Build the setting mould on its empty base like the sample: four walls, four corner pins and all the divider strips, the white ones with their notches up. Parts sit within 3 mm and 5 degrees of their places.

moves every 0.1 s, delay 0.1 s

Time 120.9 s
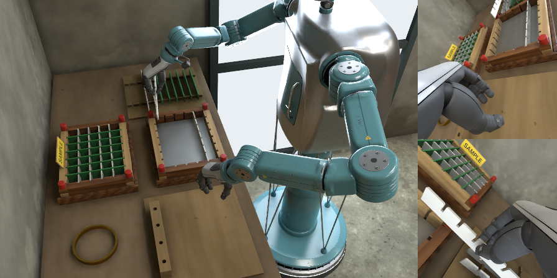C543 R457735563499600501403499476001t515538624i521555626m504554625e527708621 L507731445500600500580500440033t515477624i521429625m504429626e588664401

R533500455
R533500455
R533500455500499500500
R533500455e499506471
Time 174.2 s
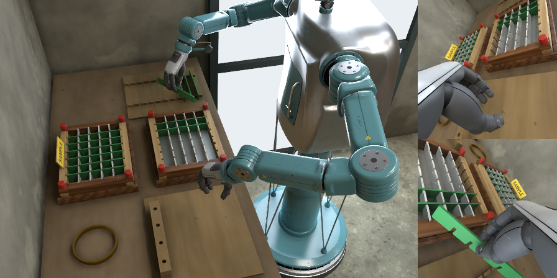C543 R472735571498600501440499420002t515538624i521555626m504555625e535699643 L507731445500600500580500440033t515477624i521429625m504429626e588664401

R506500472500481500500
R505499472500481500500
R505500473500481500500
R505500473500481500500
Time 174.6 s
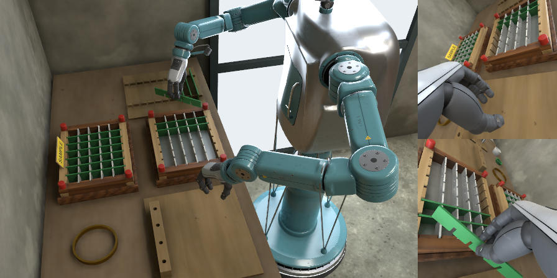C543 R475735559497600500465499407002t515538624i521555626m504555625e529700635 L507731445500600500580500440033t515477624i521429625m504429626e588664401

R506500473500481500500
R505500472499481501500
R505500472500481501500
R505500473500481501500
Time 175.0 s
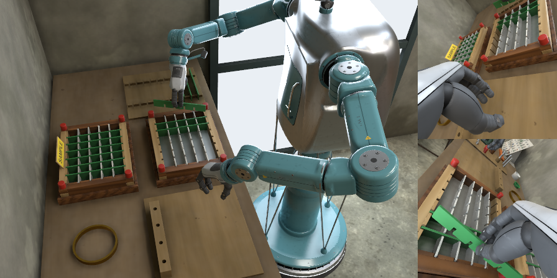C543 R477736548497600499492499400002t515538624i521555626m504555625e523700625 L507731445500600500580500440033t515477624i521429625m504429626e588664401

R506499472500481500500
R506500471500481500500
R507502468500483500500
R507505466500487500500
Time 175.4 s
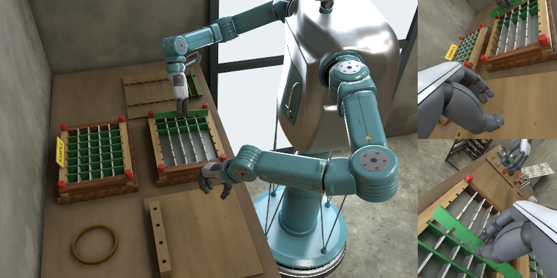C543 R480736535497600498519499402002t515538624i521555626m504555625e518699613 L507731445500600500580500440033t515477624i521429625m504429626e588664401

R505511473499493500500
R503515484
R501511493500500501500
hold
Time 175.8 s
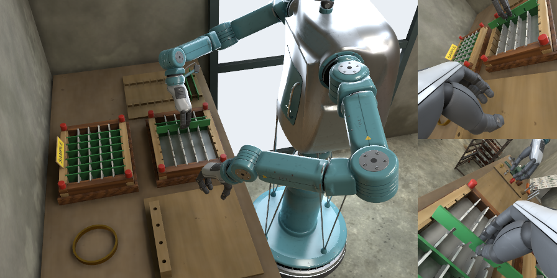C543 R481740527497600497525498403002t515538624i521555626m504555625e517700606 L507731445500600500580500440033t515477624i521429625m504429626e588664401

R500501500500500500500
hold
hold
R500501501498501500500
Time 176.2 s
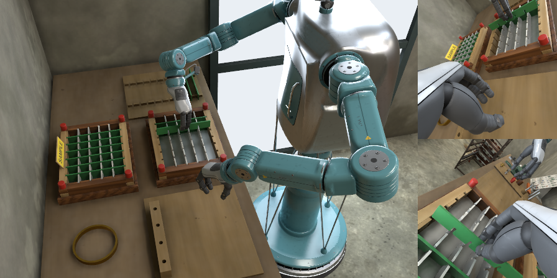C543 R481741527497600497526498403002t515538624i521555626m504555625e517701605 L507731445500600500580500440033t515477624i521429625m504429626e588664401

R500502502496502499500
R500502503495502499500
R500503502495502499500
R500505501
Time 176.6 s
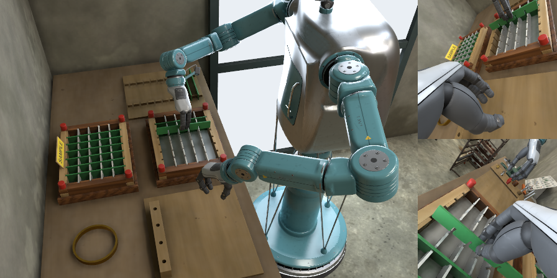C543 R481742528498600491523492403002t515538624i521555626m504555625e519703608 L507731445500600500580500440033t515477624i521429625m504429626e588664401

R500507500498501500500
R501505500
R502503501500500499500
R501503501501500498500
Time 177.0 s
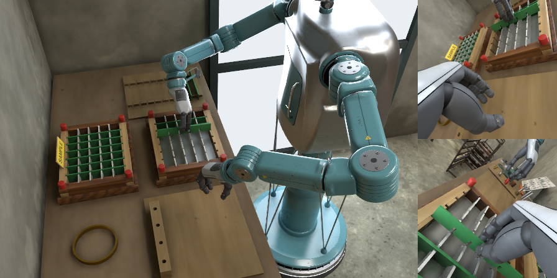C543 R482744528498599489522490403002t515538624i521555626m504555625e520704608 L507731445500600500580500440033t515477624i521429625m504429626e588664401

R500506500501500497500t501503499m500500501
R499509499
R499512499500500498500
R500513500
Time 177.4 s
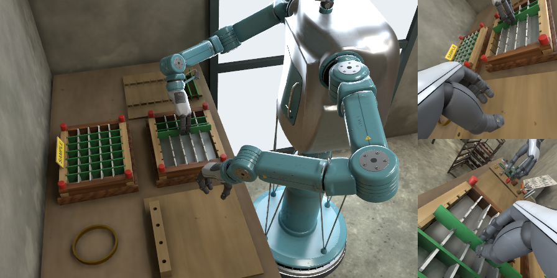C543 R481747528501600490522490403002t515539624i521555626m504556626e520705607 L507731445500600500580500440033t515477624i521429625m504429626e588664401

R500512500m500499499
R500509500
R500506500
R500503500
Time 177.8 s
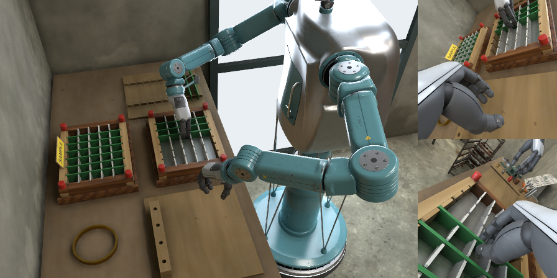C543 R481751528502599490522490403001t515539624i521555626m504555626e521706606 L507731445500600500580500440033t515477624i521429625m504429626e588664401

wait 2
Rt500501500
Ri500499500
Rt500499500i500501500m500501500
Rt500499500i500502500m500502500
Rt500498500i500503500m500503500
Rt500497500i500503500m500503500
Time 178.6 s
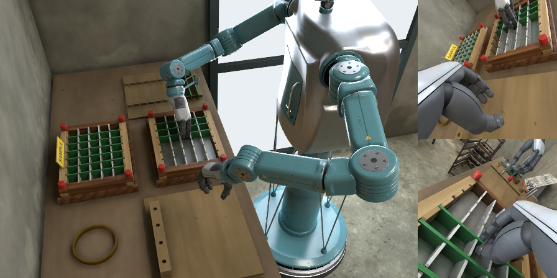C543 R481752528502599490522490403004t515537624i521556626m504556626e521706606 L507731445500600500580500440033t515477624i521429625m504429626e588664401

Rt500496500i500505500m500504500
Ri500503500
hold
hold
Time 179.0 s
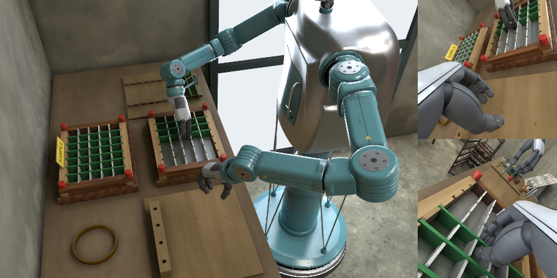C543 R481752528502600490522490403012t515533624i521561626m504561626e521706606 L507731445500600500580500440033t515477624i521429625m504429626e588664401

R500498500
R500488500
R500477503e494490507
R498469514501502500500e495487518
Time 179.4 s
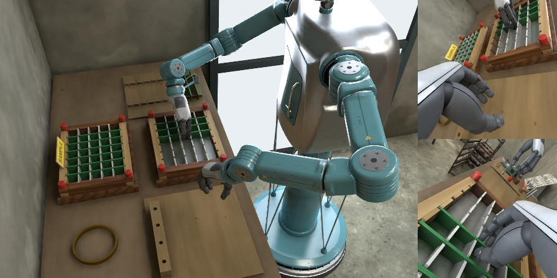C543 R481748528502599490522490403013t515533625i521561626m504561626e520705607 L507731445500600500580500440033t515477624i521429625m504429626e588664401

R497469527501505500500
R497480534501511500500
R496491535501517500500
R497498532501519499500
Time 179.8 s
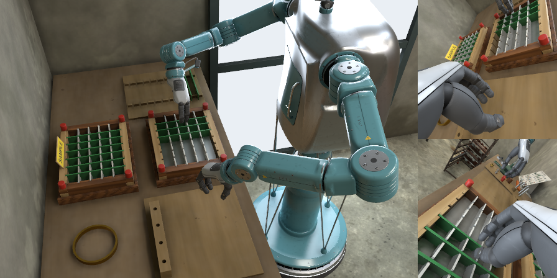C543 R480738539500600492510492401013t515533625i521561626m504561626e522702620 L507731445500600500580500440033t515477624i521429625m504429626e588664401

R497500529501519499500
R497501528501519500500
R497500529501520500500
R497500529501520500500
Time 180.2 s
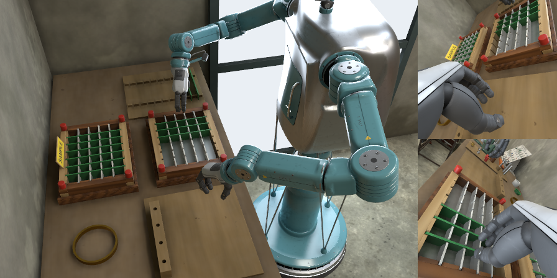C543 R479738552499600493482493402013t515533625i521561626m504561626e529702632 L507731445500600500580500440033t515477624i521429625m504429626e588664401

R497500529501519499500
R497500528501519499500
R497500528501519500500
R497500528501519500500
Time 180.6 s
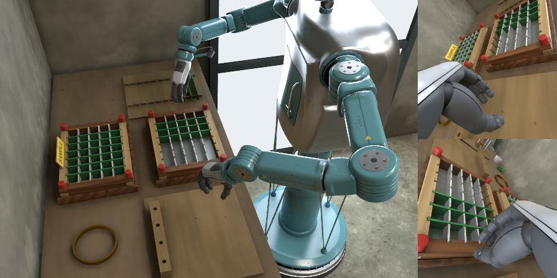C543 R478738562498600495458494409013t515533625i521561626m504561626e534702640 L507731445500600500580500440033t515477624i521429625m504429626e588664401

R497500529501520499500
R496500529501520499500
R497501528501519499500
R497501528501519499500
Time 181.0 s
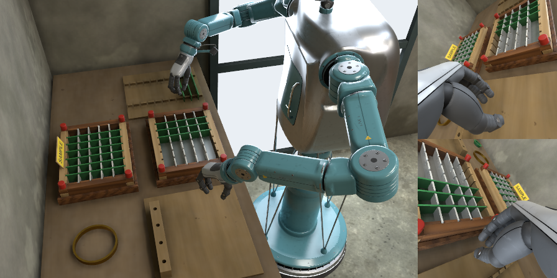C543 R476738576498600497431496428013t515533625i521561626m504561626e542699649 L507731445500600500580500440033t515477624i521429625m504429626e588664401

R497500529501519499500
R497500529501520499500
R497500529501520499500
R496501529501519499500
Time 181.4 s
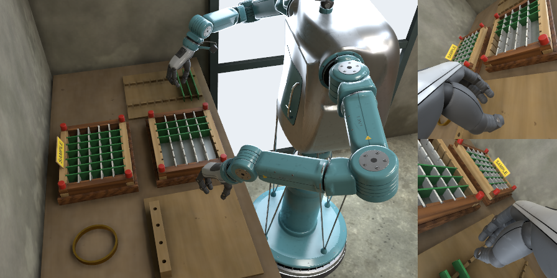C543 R475738588498600499413498450013t515533625i521561626m504561626e547697653 L507731445500600500580500440033t515477624i521429625m504429626e588664401

R496503530501518499500
R496508534501516499500
R496514537500513499500e512490512
R497521529500508499500
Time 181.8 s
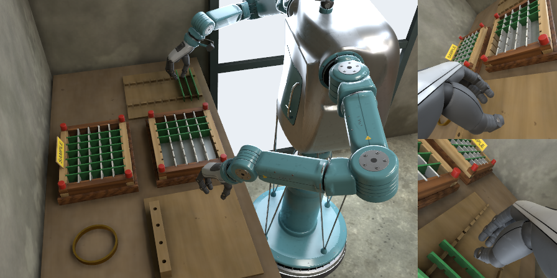C543 R473739600500600500404500471013t515533625i521561626m504561626e551696656 L507731445500600500580500440033t515477624i521429625m504429626e588664401

R498525517
R500517507
R500506502
hold
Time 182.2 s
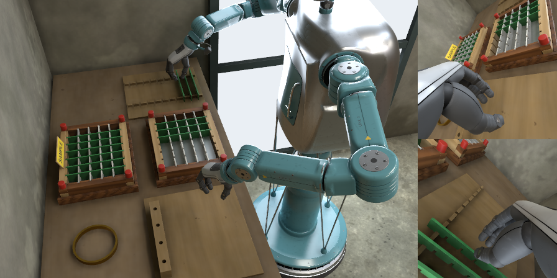C543 R472748608501600500403501478013t515533625i521561626m504561626e554695658 L507731445500600500580500440033t515477624i521429625m504429626e588664401

hold
hold
R500510499500500501500
R500520499
R500521500
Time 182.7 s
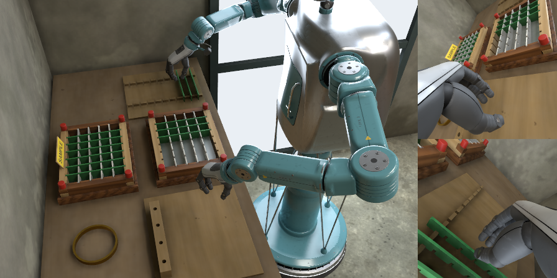C543 R472751608500600500403500478013t515533625i521561626m504561626e554697657 L507731445500600500580500440033t515477624i521429625m504429626e588664401

R500516500
R500509500
hold
hold
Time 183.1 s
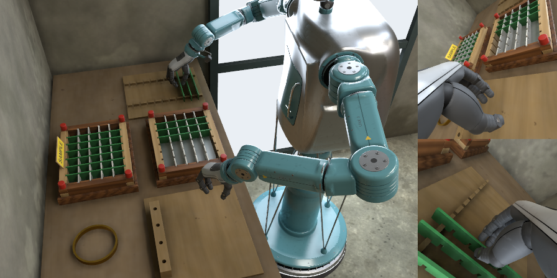C543 R472756608500600500403500478013t515533625i521561626m504561626e555699657 L507731445500600500580500440033t515477624i521429625m504429626e588664401

Rt500504500i500496500m500496500
Rt500506500i500494500m500494500
Rt500506500i500493500m500494500
Rt500505500i500493500m500494500
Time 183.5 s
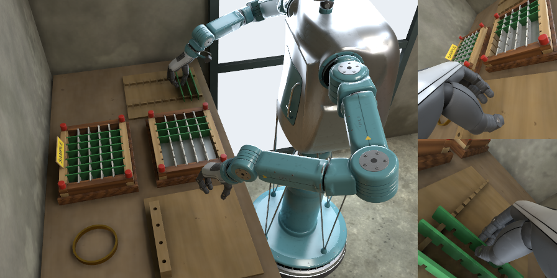C543 R472756608500600500403500478003t515538625i521555626m504556626e555699657 L507731445500600500580500440033t515477624i521429625m504429626e588664401

R500498500t500501499i500497499m500499499
R500489500t500502499
R500477500m500500499
R500464497
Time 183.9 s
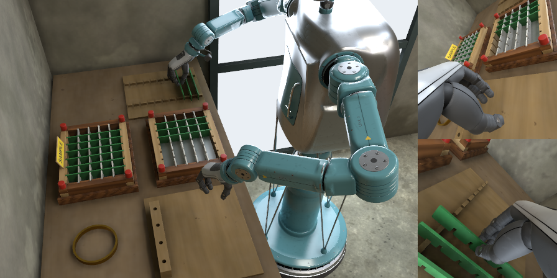C543 R472752608500600500403500478002t515537625i521554626m504555625e554697658 L507731445500600500580500440033t515477624i521429625m504429626e588664401

R501457491500499500500t501503499
R503463476501495500500
R504474463501490500500
R504486460500485500500
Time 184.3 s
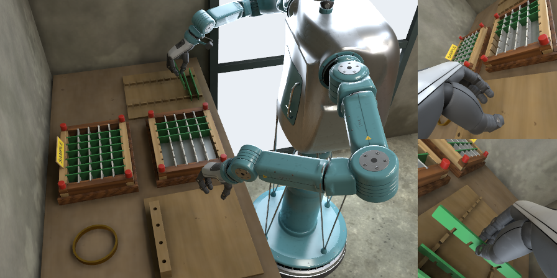C543 R473738602499600501404499473002t515538624i521554626m504555625e552694658 L507731445500600500580500440033t515477624i521429625m504429626e588664401

R504495464500482500500
R504499467500481500500
R504500468500480500500
R504500468500480500500
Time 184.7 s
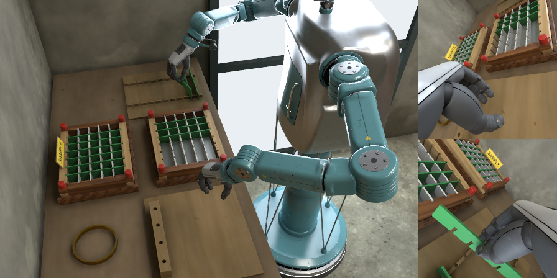C543 R475735586499600501414500449002t515538624i521554626m504555625e545697652 L507731445500600500580500440033t515477624i521429625m504429626e588664401

R503500468500481501500
R504500469500481501500
R504500469500481500500
R504500468500480500500
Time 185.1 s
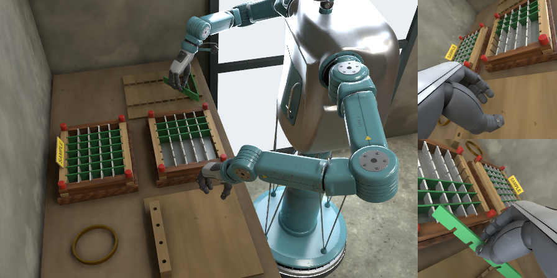C543 R477735571498600501434499425002t515538624i521554626m504555625e537700645 L507731445500600500580500440033t515477624i521429625m504429626e588664401

R503500468500480500500
R504500469500481500500
R504500469500481501500
R504500469499481501500
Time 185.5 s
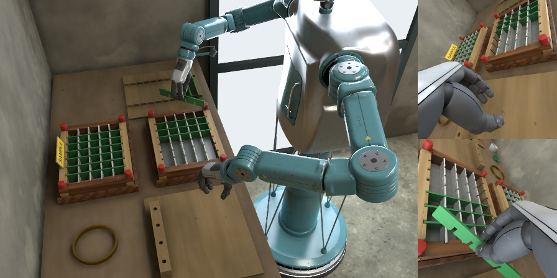C543 R478735558497600500459499409002t515538624i521554626m504555625e530701636 L507731445500600500580500440033t515477624i521429625m504429626e588664401

R504500468500481500500
R503500468500481500500
R503500469500481501500
R504500469500481501500
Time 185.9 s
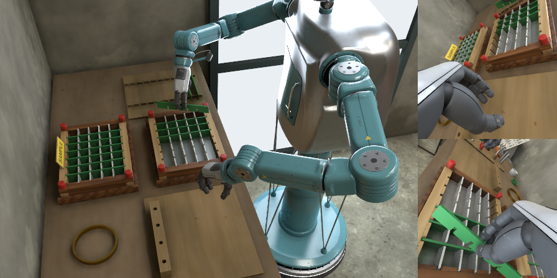C543 R480736544497600499486499401002t515538624i521554626m504555625e524702625 L507731445500600500580500440033t515477624i521429625m504429626e588664401

R504499468500481500500
R504499468499481500500
R504500467499481501500
R505502464500484501500
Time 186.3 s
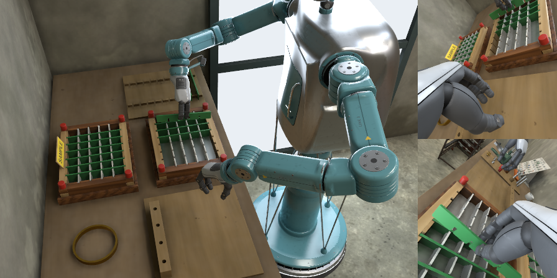C543 R482735531497600498514498401002t515538624i521554626m504555625e518700611 L507731445500600500580500440033t515477624i521429625m504429626e588664401

R504505463500488500500
R503511472500493500500
R502515483
R501512493
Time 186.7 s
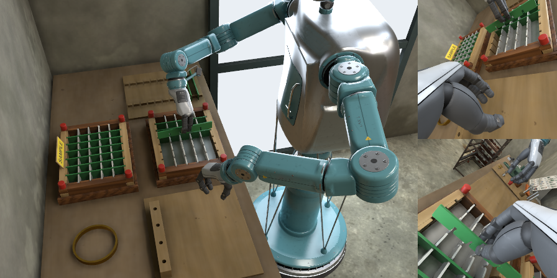C543 R483740519497600498526498403002t515538624i521554626m504555625e516700600 L507731445500600500580500440033t515477624i521429625m504429626e588664401

hold
hold
hold
R500501501498502501500
R501502502496503502500
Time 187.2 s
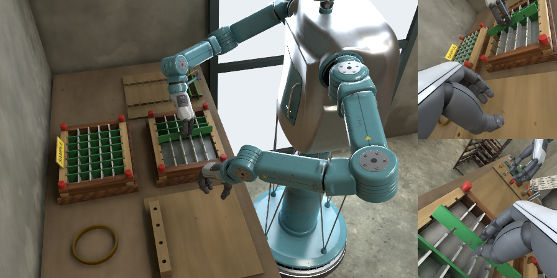C543 R483741518496600497526498403002t515538624i521554626m504555625e516701599 L507731445500600500580500440033t515477624i521429625m504429626e588664401

R501503502495503502500
R501504502495503502500
R500506501
R501507500
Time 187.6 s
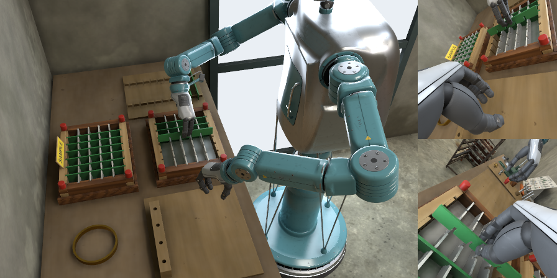C543 R483742519493599491521492403002t515538624i521554626m504555625e519705604 L507731445500600500580500440033t515477624i521429625m504429626e588664401

R501505500
R502503500
R502504500500500499500
R500506500500501497500
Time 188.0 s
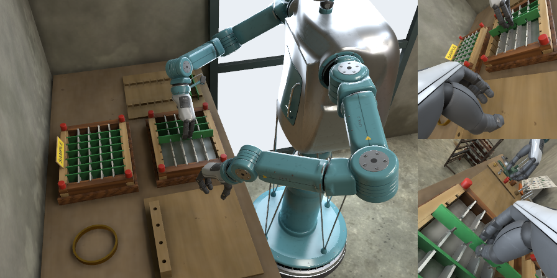C543 R484744519493599490521492403002t515538624i521554626m504555625e520705604 L507731445500600500580500440033t515477624i521429625m504429626e588664401

R499509500500500497500
R499512500501500498500
R499513500
R499511500500500499500
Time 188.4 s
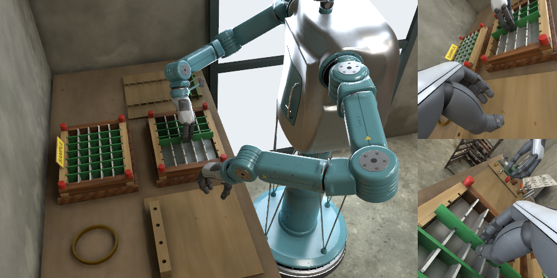C543 R484748519497600491520492402002t515538624i521554626m504555625e520706602 L507731445500600500580500440033t515477624i521429625m504429626e588664401

R500509500
R500506500
R500503500
hold
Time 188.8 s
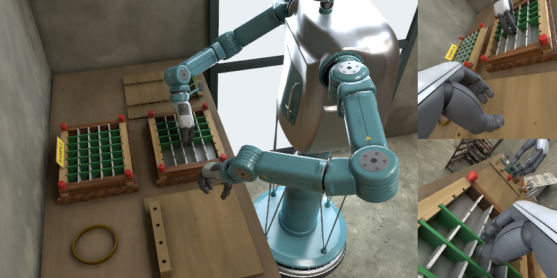C543 R484752519497600491520492402002t515538624i521554626m504555625e521707601 L507731445500600500580500440033t515477624i521429625m504429626e588664401

hold
Rt500501500i500499500
hold
Rt500499500i500501500m500501500
Rt500499500m500502500
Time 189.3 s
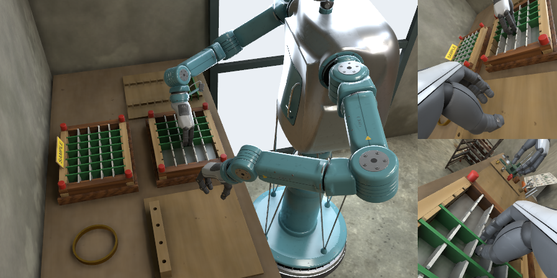C543 R484752519497600491520492402002t515537625i521554626m504555625e521707601 L507731445500600500580500440033t515477624i521429625m504429626e588664401

Rt500498500i500503500m500503500
Rt500497500i500503500m500503500
Rt500497500i500505500m500504500
Ri500503500
hold
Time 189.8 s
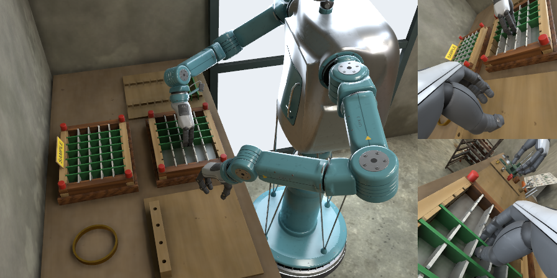C543 R483752519497600491520492402010t515534625i521559626m504560625e521707601 L507731445500600500580500440033t515477624i521429625m504429626e588664401

hold
R500498500
R500488500e496493503
R500477502
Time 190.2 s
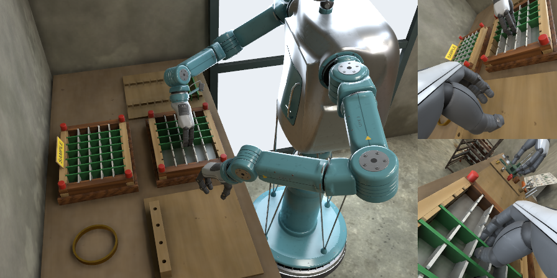C543 R484750519497600491520492402011t515534625i521559626m504561625e520706602 L507731445500600500580500440033t515477624i521429625m504429626e588664401

R499469514500502500500i500502500
R499469528500505500500i500501500
R498479537501510500500
R499491539501516499500
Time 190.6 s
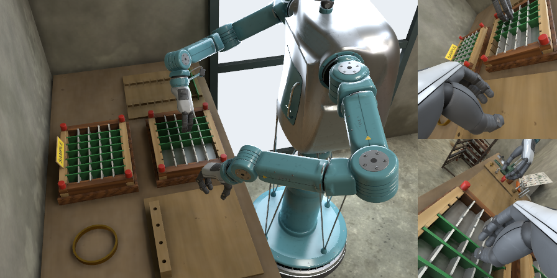C543 R483738529496600492513492401012t515534624i521561626m504561625e520703612 L507731445500600500580500440033t515477624i521429625m504429626e588664401

R499498537501519499500
R498500535501519499500
R498500533501519499500
R499500533501520499500
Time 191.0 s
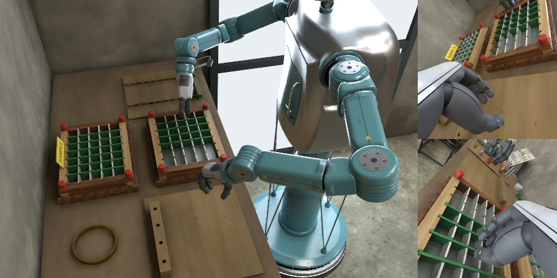C543 R482738544496600494485493401012t515534624i521560626m504561625e527704627 L507731445500600500580500440033t515477624i521429625m504429626e588664401

R499500533501520499500
R499501533501519499500
R498501532501519499500
R498500532501519499500
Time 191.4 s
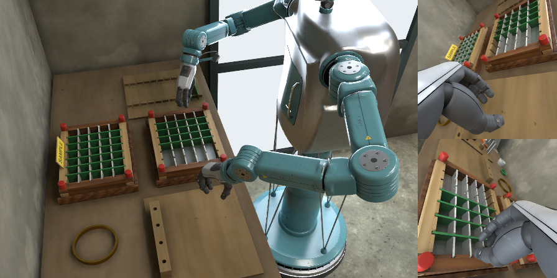C543 R482738556496600496460495408012t515534624i521560626m504561625e532704636 L507731445500600500580500440033t515477624i521429625m504429626e588664401

R499500533501519499500
R499500533501520499500
R498500533500520499500
R498500533500519499500
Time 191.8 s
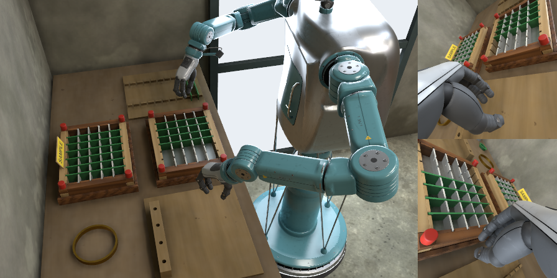C543 R481738570496600499436497423012t515534624i521560626m504561625e540702645 L507731445500600500580500440033t515477624i521429625m504429626e588664401

R499500533501519499500
R499500533501519499500
R498501533500519498500
R498501533500520498500
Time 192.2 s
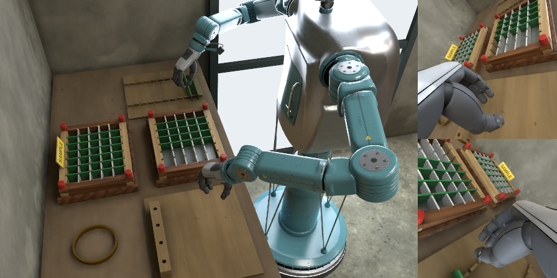C543 R481738584497600500417498444012t515534624i521560626m504561625e547699652 L507731445500600500580500440033t515477624i521429625m504429626e588664401

R498501534500520499500e513488514
R499502535500519499500
R499508539500516499500
R498514540501512499500
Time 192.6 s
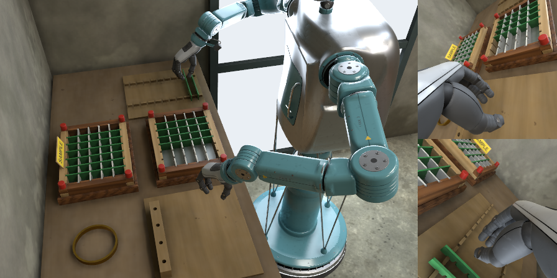C543 R480739601500600499404500472012t515534624i521560626m504561625e555693660 L507731445500600500580500440033t515477624i521429625m504429626e588664401

R498521531
R499525518500502500500
R500517507
R500506502
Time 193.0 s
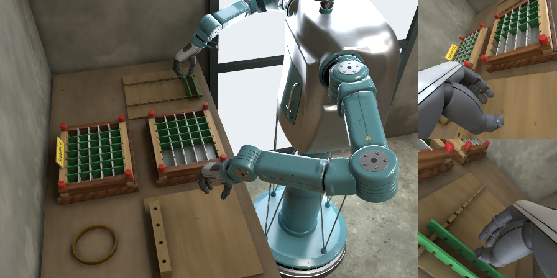C543 R479747610500600500403500478012t515534624i521560626m504561625e559691662 L507731445500600500580500440033t515477624i521429625m504429626e588664401

R500501500
hold
hold
R500510499
R501519499
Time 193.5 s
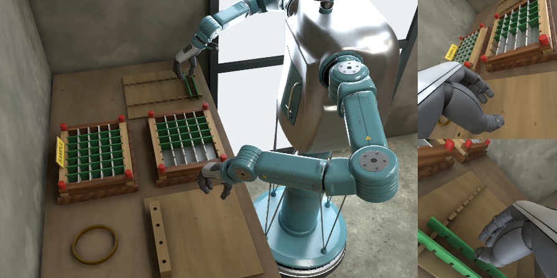C543 R479748610500600500403500478012t515534624i521560626m504561625e559691662 L507731445500600500580500440033t515477624i521429625m504429626e588664401

R501521499
R500515500
R500508500
R500503500
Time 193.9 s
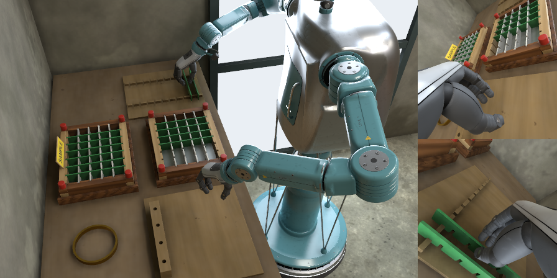C543 R480756610500600500403500478012t515534624i521560626m504561625e560695660 L507731445500600500580500440033t515477624i521429625m504429626e588664401

hold
Rt500503500i500496500m500497500
Rt500505500i500494500m500495500
Rt500505500i500494500m500495500
